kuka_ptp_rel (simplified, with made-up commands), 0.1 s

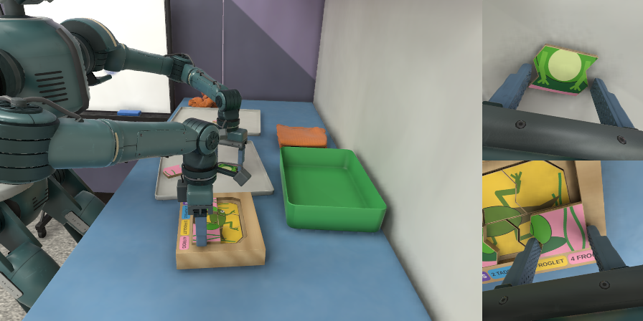R joints 88 35 -103 96 -94 76 48, 470 -140 57, 1 0 -100, 25 -97 0, 60. L joints 66 54 -81 102 74 -82 -55, 446 263 20, 0 0 -100, -97 22 0, 76. Torso joints 316. Base. Camera 636 -732 498, -13 90 -42, 99 16 3

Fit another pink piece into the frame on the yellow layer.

R: PTP_REL {A1 -0.04, A2 0.10, A3 -0.04, A4 0.14, A5 -0.08, A6 -0.06, A7 0.06}
R: GRIP(52.1)
L: GRIP(58.9)
